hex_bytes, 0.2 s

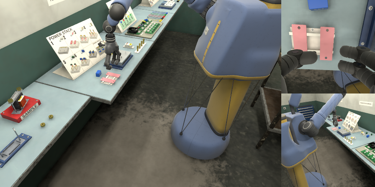R -168 678 1114, 0 100 0, 34 -1 94, 38, tips 0 -31 159, 15 30 160, -15 30 160. Base. Camera 1579, 2 63 77, 100 -3 0

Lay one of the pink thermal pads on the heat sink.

7FF7FD86B800800800C0D800800800800800800800800800800800800
